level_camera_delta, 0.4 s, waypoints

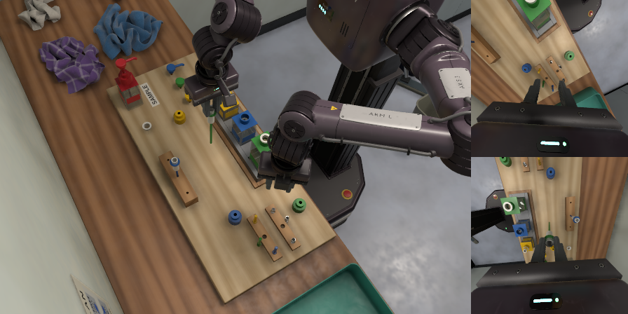R -30 841 585, -3 100 0, -86 -2 -51, 16. L 135 930 428, 0 100 2, 99 0 -16, 37. Base. Camera 1168, 3 88 48, 100 -3 0

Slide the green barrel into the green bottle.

R629443503499500498494 L505512460498500500500 B500500500
